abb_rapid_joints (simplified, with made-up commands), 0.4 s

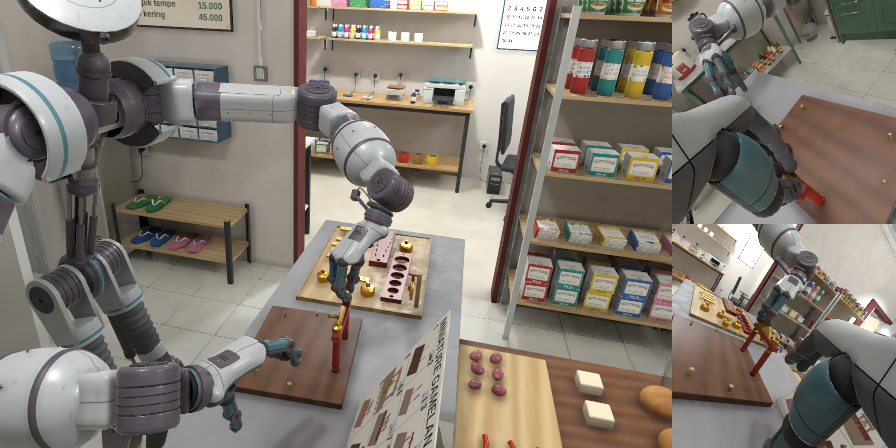R joints 22 50 -2 97 108 -66 -64, 620 -355 997, 22 43 -87, 37 79 49, 119, tips 21 -14 152, 30 130 154, 6 130 154. L joints 102 27 -105 81 129 -61 -75, 685 -19 1016, 0 0 -100, 40 92 0, 8, tips 27 -42 152, 34 -70 154, 9 -70 155. Torso joints 544. Base. Camera 909 -969 1620, -24 88 -41, 96 28 4
T_ROB_R: MoveAbsJ [22.2,50.4,-2.4,97.3,108.3,-66.3,-63.9], v10, fine, tool0;
T_ROB_R: g_MoveTo 119.0;
T_ROB_R: Set_thumb [21.3,-13.6,151.9];
T_ROB_R: Set_index [29.9,129.6,153.6];
T_ROB_R: Set_middle [5.8,130.3,154.5];
T_ROB_L: MoveAbsJ [102.4,27.2,-104.8,80.6,129.3,-60.8,-74.7], v10, fine, tool0;
T_ROB_L: g_MoveTo 7.9;
T_ROB_L: Set_thumb [27.5,-41.7,152.3];
T_ROB_L: Set_index [33.7,-70.0,153.8];
T_ROB_L: Set_middle [9.3,-70.0,154.9];
Set_torso [544.1];
Set_base [0.0,0.0,0.0];

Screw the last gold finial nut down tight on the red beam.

T_ROB_R: MoveAbsJ [22.1,50.2,-2.6,96.8,108.3,-66.4,-64.2], v10, fine, tool0;
T_ROB_R: Set_thumb [21.2,-13.5,151.9];
T_ROB_R: Set_index [30.0,129.5,153.6];
T_ROB_R: Set_middle [5.7,130.2,154.5];
T_ROB_L: MoveAbsJ [109.3,31.4,-115.0,92.7,119.2,-36.4,-38.4], v150, fine, tool0;
T_ROB_L: g_MoveTo 20.2;
T_ROB_L: Set_thumb [22.9,-36.9,153.3];
T_ROB_L: Set_index [33.5,-76.6,153.8];
T_ROB_L: Set_middle [9.3,-77.8,154.8];
Set_base [0.2,0.1,0.0];
